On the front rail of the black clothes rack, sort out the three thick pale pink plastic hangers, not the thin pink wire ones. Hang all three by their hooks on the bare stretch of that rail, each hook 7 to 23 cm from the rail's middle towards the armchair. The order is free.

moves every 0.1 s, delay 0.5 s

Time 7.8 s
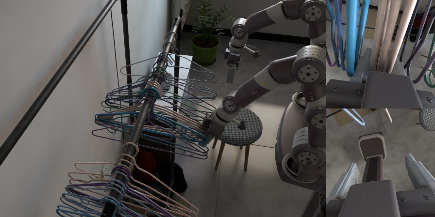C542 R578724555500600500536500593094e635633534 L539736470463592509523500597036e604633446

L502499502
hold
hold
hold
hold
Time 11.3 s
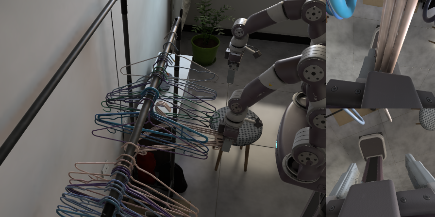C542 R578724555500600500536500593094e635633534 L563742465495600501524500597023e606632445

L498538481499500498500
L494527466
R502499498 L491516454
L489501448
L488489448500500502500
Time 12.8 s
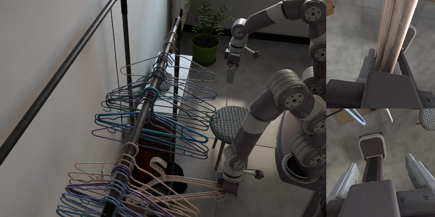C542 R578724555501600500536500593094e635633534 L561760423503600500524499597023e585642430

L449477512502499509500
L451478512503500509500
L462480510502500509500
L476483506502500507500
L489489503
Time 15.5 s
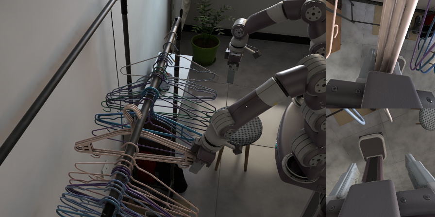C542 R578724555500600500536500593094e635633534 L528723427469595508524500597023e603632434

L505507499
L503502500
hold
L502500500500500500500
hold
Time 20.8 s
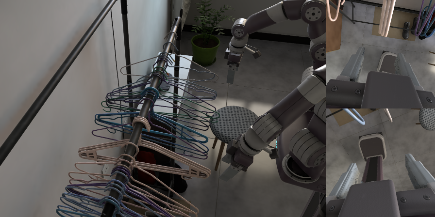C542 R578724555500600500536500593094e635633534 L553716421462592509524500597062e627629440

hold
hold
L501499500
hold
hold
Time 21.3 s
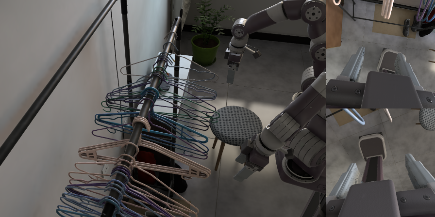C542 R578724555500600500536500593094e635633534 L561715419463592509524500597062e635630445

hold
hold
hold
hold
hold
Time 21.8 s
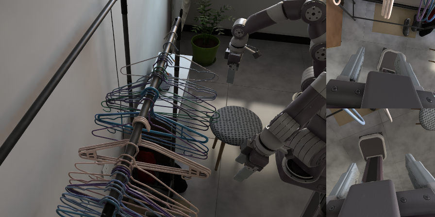C542 R578724555500600500536500593094e635633534 L562715419463592509524500597062e635630445

hold
hold
hold
hold
hold
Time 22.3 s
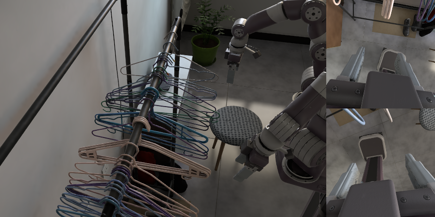C542 R578724555500600500536500593094e635633534 L561715419463592509524500597062e635630445

done
